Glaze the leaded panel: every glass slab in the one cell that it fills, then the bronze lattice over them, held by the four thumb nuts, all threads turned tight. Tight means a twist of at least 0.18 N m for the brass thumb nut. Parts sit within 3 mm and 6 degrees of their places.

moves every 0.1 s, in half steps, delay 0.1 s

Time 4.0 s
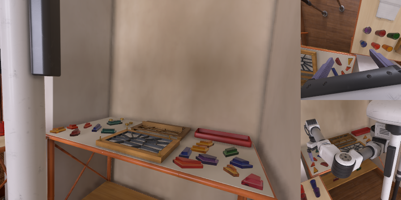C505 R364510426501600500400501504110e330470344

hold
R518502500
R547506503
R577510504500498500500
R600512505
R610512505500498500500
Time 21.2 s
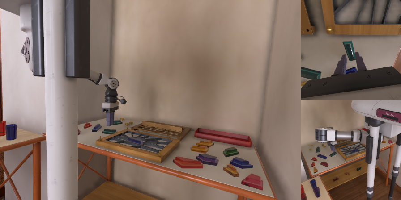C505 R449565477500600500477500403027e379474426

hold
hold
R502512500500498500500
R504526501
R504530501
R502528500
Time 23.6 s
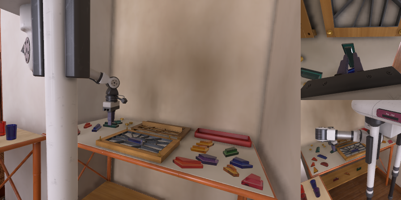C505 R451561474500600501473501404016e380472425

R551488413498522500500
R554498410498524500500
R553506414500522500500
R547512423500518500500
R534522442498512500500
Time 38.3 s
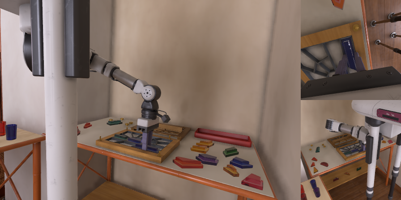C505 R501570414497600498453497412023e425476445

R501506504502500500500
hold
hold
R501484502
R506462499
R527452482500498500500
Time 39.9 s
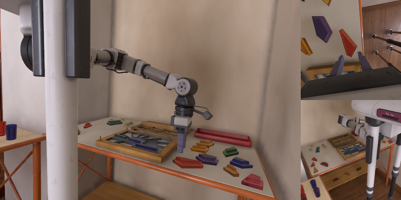C505 R534563393500600500463500407043e462477442

hold
hold
hold
R500512502
R500526502500498500500
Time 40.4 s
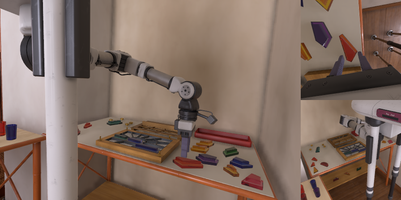C505 R537565392500600500463500407043e465478441

R498532500
R498528500
R500524500
R500522500
R500514500
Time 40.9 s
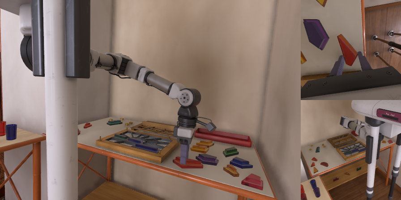C505 R536572392500600500464500407043e466482441

hold
R500502500500500500460
R500502500500500500460
R500502500500500500460
hold
R500502500500500500467
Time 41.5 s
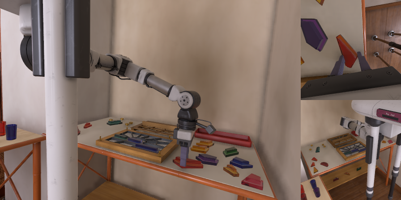C505 R536573392500600500464500407033e466483441

hold
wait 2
R500476500
R497450503500502500500
R491428514500504500500
R478426526500510500500
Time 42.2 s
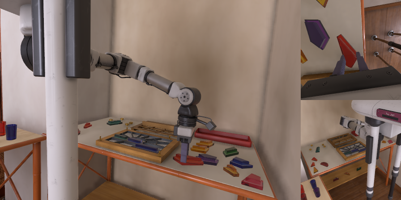C505 R536569392500600500463500407033e465480442

R458444548500520500500
R443470567500528500500
R434490579500532500500
R432498581501534502500
R432500581501536502500
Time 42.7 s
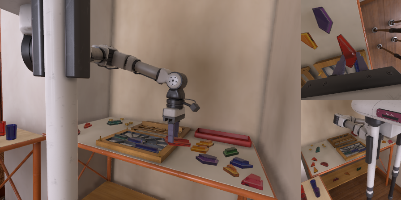C505 R525557406501600500446500416033e446472445

R432500581500536500500
R432500581500536500500
R432498581500536500500
R432498581500536502500
R432500581500536502500
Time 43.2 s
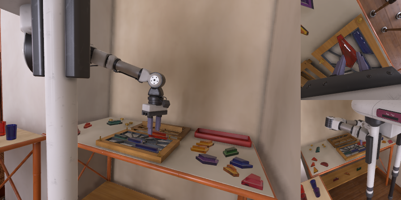C505 R507557427501600500422500437033e421470444

R432500581500536500500
R432500581500536500500
R432498581502536500500
R434500581502534500500
R437504578500528500500
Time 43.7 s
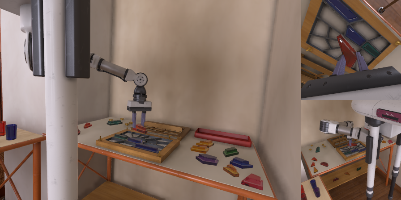C505 R488557448500600499406500466033e402470438

R441512568500520502500
R455524551
R474530533500504500500
R488522516
hold
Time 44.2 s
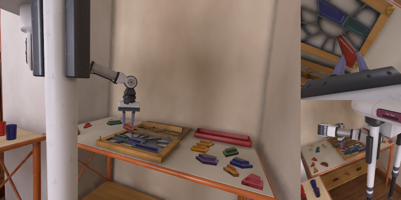C505 R475561464500600499402500481033e394474435

hold
hold
hold
R500510500500500498500
R500522500501500494500
R500526500
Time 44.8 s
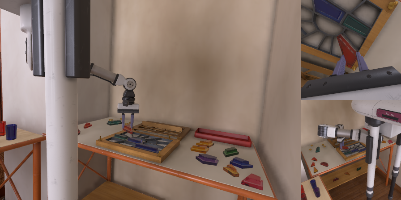C505 R475564464501600499402501481033e394475435

R500524500
R502522500
R500520500
R500512500
hold
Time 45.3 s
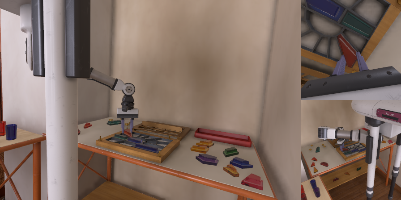C505 R475570464502600500402502481033e393479436

hold
R500502500500500500510
R500502500500500500507
hold
hold
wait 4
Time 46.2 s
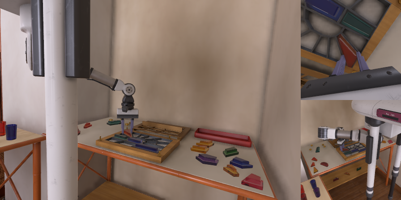C505 R475570464502600500402502481039e394479436

hold
hold
R496476499
R488454499
R461450501500502500500e459474474
R430464502500504500495
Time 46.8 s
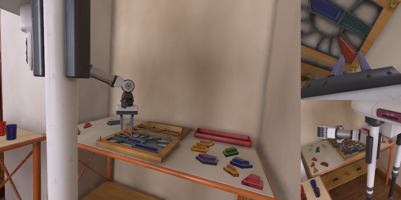C505 R473564464502600500402502481040e392476435

R406482505500506500500
R398494505500506502500
R396500505500506502500
R397502503500506502500
R395502502500506502500
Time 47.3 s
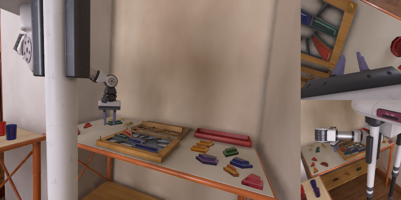C505 R448561465502600500401502486035e375472422

R394500504500508502500
R396500506500508502500
R396500505500506502500
R401502503500506502500
R407506503
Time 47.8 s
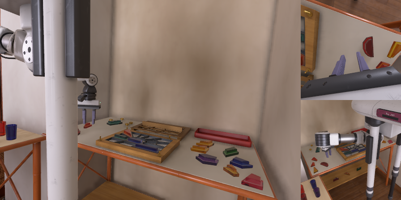C505 R420561466501600500400501492035e362470406

R427518504500502502500
R450526503
R475518500
hold
R500500500
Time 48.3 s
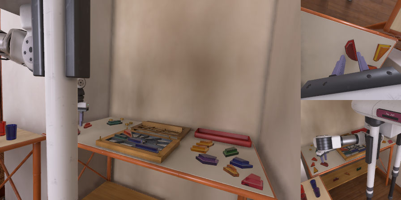C505 R406565467500600499400500494035e357472398

hold
R500502500
R500514502500496500500
R500526502500492500500
R501532502
R502528500
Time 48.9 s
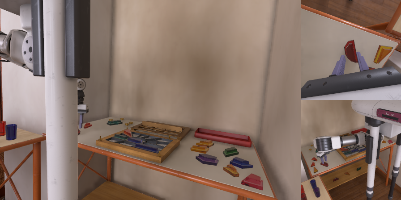C505 R406569467500600499400500490035e357474399

R500524500
R500522500
R500516500
R500506500
hold
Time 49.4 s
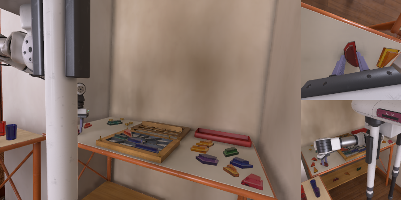C505 R406573467500600500400500491035e358477400

R500504500500498500465
hold
hold
hold
hold
hold
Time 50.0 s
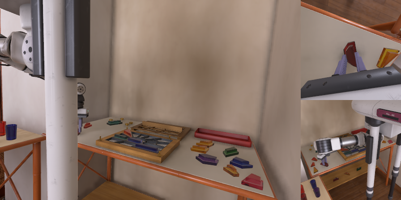C505 R406573467500600500401500490024e357477400

hold
hold
R500476500
R502448499
R517426496500496500500
R537424490500488500500
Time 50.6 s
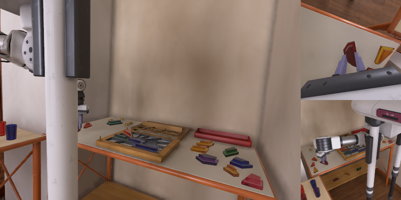C505 R407567467500600500401500489024e357474399

R568446483500478500500
R590474474500468500500
R603490471500464500500
R605496471500462500500
R605500471500460498500
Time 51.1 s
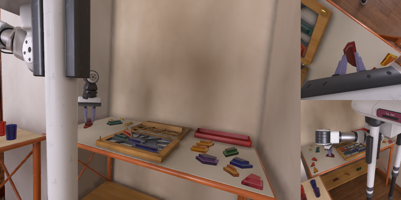C505 R428557461500600500406500465024e362466404

R605500471500460498500e545506556
R606500469499460498500
R608500470498462500500
R607500472500462500500
R607498472500460498500
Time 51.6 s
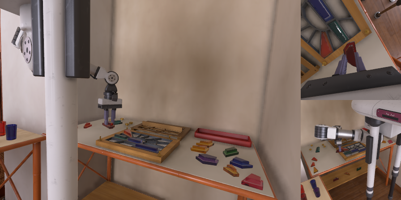C505 R456557453500600499424499435024e375466420

R606498469500460498500
R605500471500462498500
R601504472500468500500
R592510474500476500500
R569522479500486498500
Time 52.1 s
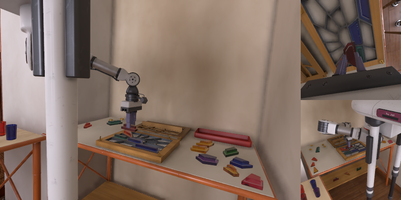C505 R483558446500600499449499414024e396467435

R544530488
R520522494
R506508499500500500500
R500500500
hold
R500502500
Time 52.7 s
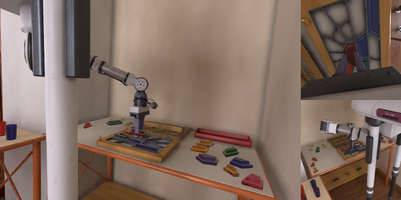C505 R492562444501600500453500412024e406471440

R500512502
R500522500
R500526500
R500524500
R500522500
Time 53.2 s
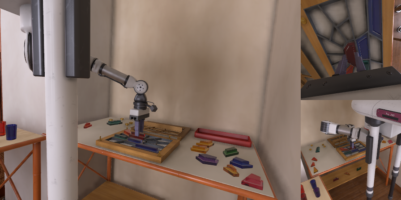C505 R492566444501600499453500412024e407473441

R500520500
R500516500
hold
hold
R500500500500500500510
R500500500500500500508
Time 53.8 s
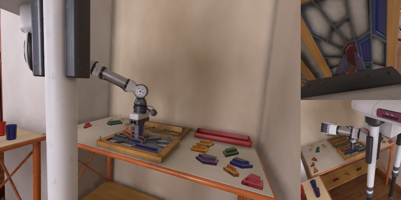C505 R492570444500600500453500412024e408476441

hold
hold
hold
hold
hold
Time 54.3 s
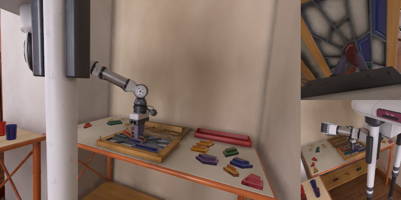C505 R492570444500600500453500412032e407476441

hold
R504474499
R515450497
R547450491500494500500
R580466482500486500505
R604484477500478500500
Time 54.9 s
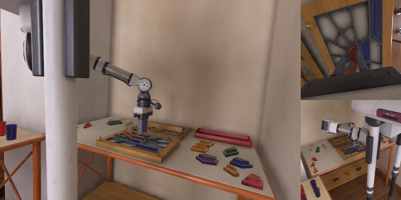C505 R498562442501600499456500410032e410472442

R610496476500474500500
R611500475500472500500
R610500476500472500500
R610500476500474500500
R610500476500474498500
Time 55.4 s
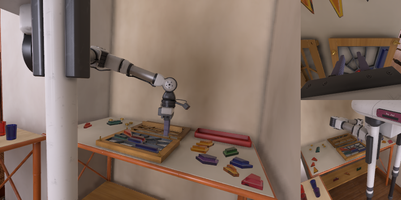C505 R527561436500600499478499402037e438474446

R611498475500472498500
R610498476502472499500
R608502476502476500500
R602506479500480500500
R580516482500486498500
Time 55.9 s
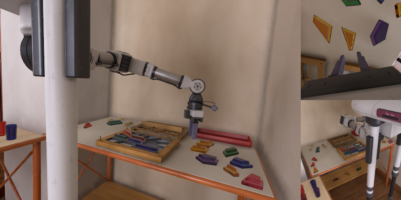C505 R556561430499600500502500400037e466479441

R554524488500494498500
R528520496
hold
hold
hold
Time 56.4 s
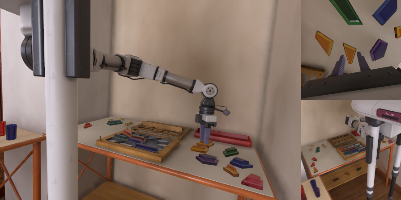C505 R566565428500600500506500400037e478483436

hold
R500514500
R500526498500502500500
R500532498
R500528500
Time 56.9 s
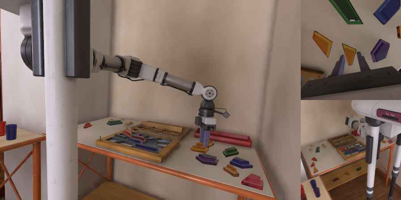C505 R566568428500600500505500400037e478485436

R500524502
R500522500
R500514500
hold
R500500500
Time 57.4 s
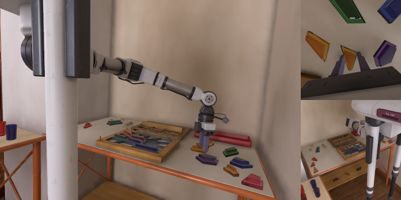C505 R566574428500600500505500400037e479488436

R500500500500500500463
hold
hold
hold
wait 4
R500474500
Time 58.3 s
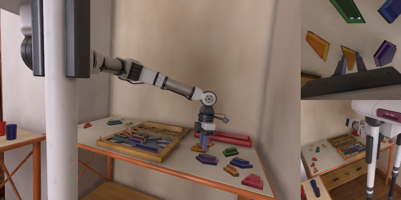C505 R566574428500600500505500400026e479488436

R496446501500498500500
R484426507500490500500
R465426517500480500500
R438446529500462500500
R417472540500444500500
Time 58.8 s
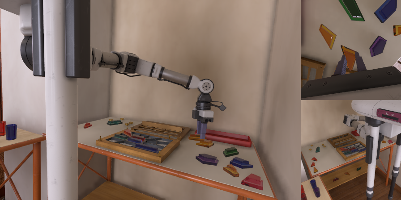C505 R561559430501600500516500401026e474480438

R406492544498436501500
R403498545498434501500
R401500545500432500500
R401500547500432500500
R401500547500432502500
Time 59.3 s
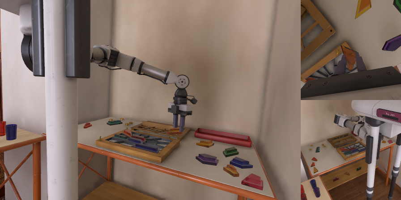C505 R536557442501600500569500427026e450473444

R403500545500432502500
R403500545500432500500
R403500545500432500500
R401500545498432500500
R403500545498434500500
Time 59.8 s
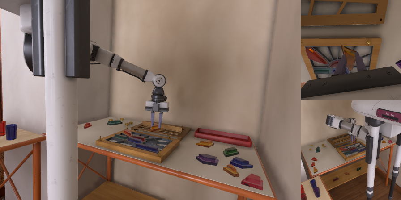C505 R510557454501600500598499481026e427468444

R406504544500446500500
R415510540500460502500
R437522531500476502500e453510489
R461532520
R482524508
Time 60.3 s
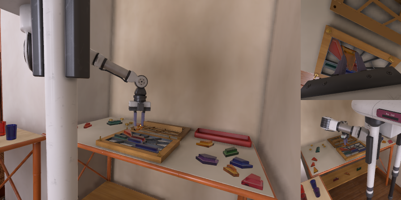C505 R489560463501600499598499519026e408466440

R493508503
hold
hold
R500512500
R500524502500498498500
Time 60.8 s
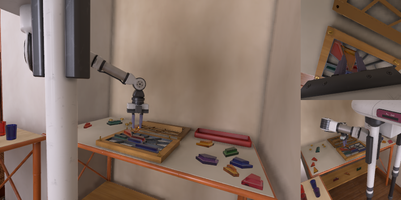C505 R487563464500600499598500519026e407468440

R500528502
R500524502
R500524498
R500522498
R500514500
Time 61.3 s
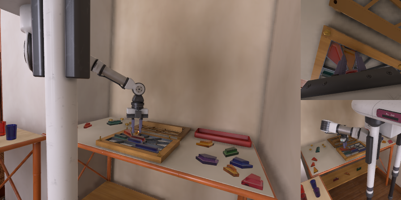C505 R487570464501600500598499520027e407471441

hold
hold
R500502500500500500510
R500502500500500500507
hold
hold
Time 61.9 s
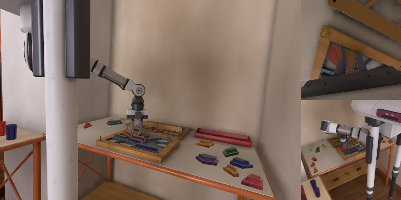C505 R487570464501600500598499520035e408472441

hold
hold
hold
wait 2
R504474499
R512450493
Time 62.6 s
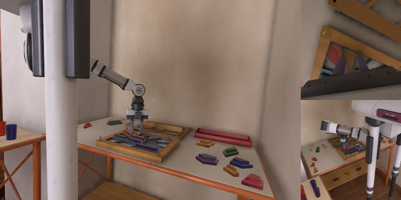C505 R487570464501600500598499520034e408472441

R541448475500498500500
R568466454500494500505
R589484445500492500500
R594496440500488500500
R597500438500486500500
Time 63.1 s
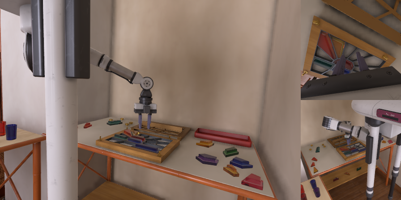C505 R500561456501600500597499523033e416467442

R597500438500486500500
R594500440500486500500
R594500440500486500500
R594500440500486500500
R596500440500486500500
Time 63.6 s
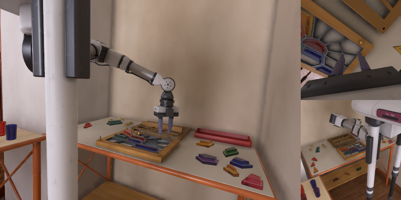C505 R525561440500600500593500536038e440468445

R596500440500486498500
R597498438500486498500
R595498438500486500500
R594500440500486500500
R594500440500486500500
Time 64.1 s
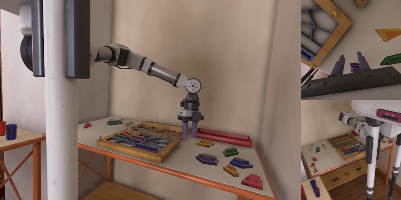C505 R551561424500600500588500548038e466472440

R594500440500486498500
R597498438500486498500
R596498440500486498500
R592502439500488500500
R587506444500492500500
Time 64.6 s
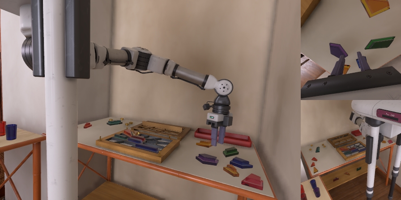C505 R576561408500600500581500559038e491476428

R568516456
R548524470
R524518485500500498500
R507508496
hold
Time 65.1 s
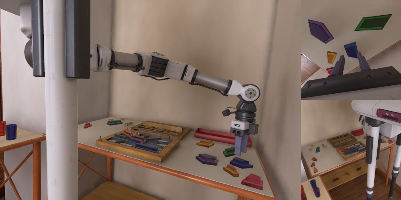C505 R592565398499600500579500562038e505483414

hold
R501514502500498500500
R503526505500496500500
R501532502
R500528502
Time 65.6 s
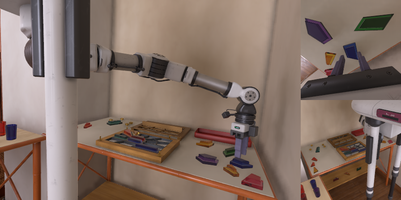C505 R592567399500600500578500563038e505485414

R500526500
R500522500
R500514498
hold
hold
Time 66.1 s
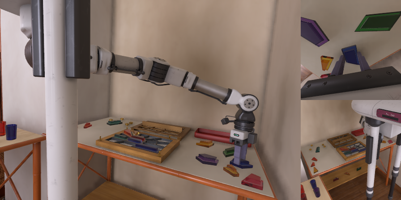C505 R592574399500600500578500563038e506488413

R500500500500500500462
hold
hold
hold
hold
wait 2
